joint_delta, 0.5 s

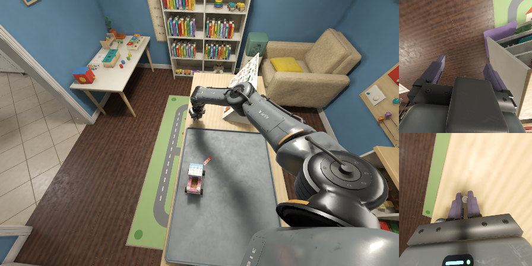R joints 71 43 -117 40 -40 10 -50, 585 -560 21, 22 -12 -97, -50 -87 0, 14. L joints -12 110 -51 106 -25 5 101, 207 611 97, 0 0 -100, 0 -100 0, 94. Torso joints 557. Base. Head -55 58. Camera 200 -57 826, 31 -44 -85, -82 -58 0

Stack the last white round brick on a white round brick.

R578642559802423349485486 L500501499500501501500500
